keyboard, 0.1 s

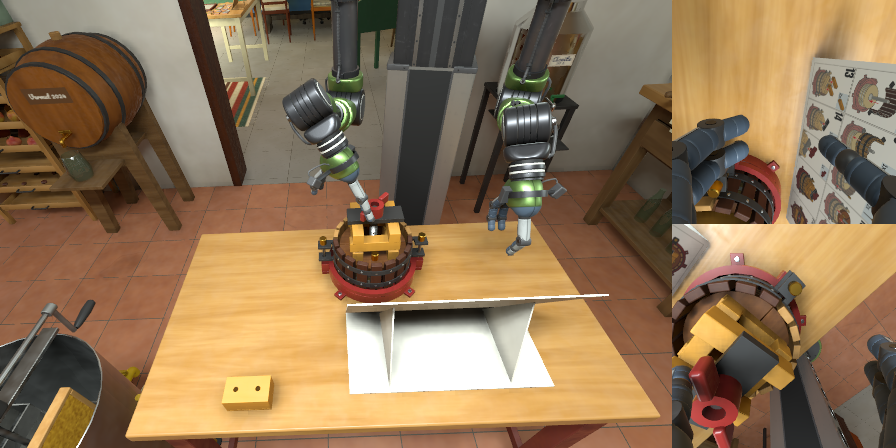R -5 495 607, 1 99 15, -78 -9 62, 126, tips 0 -83 142, 12 74 146, -12 74 147. L 346 528 510, 0 100 0, 5 0 -100, 56, tips 0 37 145, 12 -36 146, -12 -36 146. Base. Camera 730, -2 68 73, 100 3 0

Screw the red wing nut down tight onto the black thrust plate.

R> x2 thumb 0 2 0
